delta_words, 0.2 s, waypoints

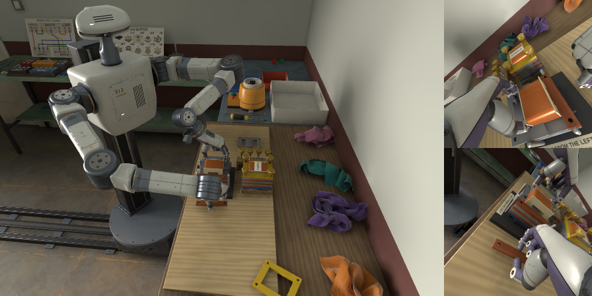R -48 770 663, 0 100 0, 14 0 99, 6, tips 16 32 107, 19 61 108, 6 45 62, -10 43 56, -22 42 51. L -38 708 841, 3 100 -1, -100 3 -2, 47, tips 15 -15 125, 24 -77 125, 6 -77 125, -10 -40 65, -21 -40 57. Base. Camera 807, -1 61 79, 100 2 0

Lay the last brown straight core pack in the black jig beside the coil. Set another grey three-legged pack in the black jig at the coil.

R up 1 tipaway 0 close 6t502519488i503481487m500500500r500500500l501499501 L up 4 close 3t500498500i500501500m500500500r500500500l500500501 B500500500
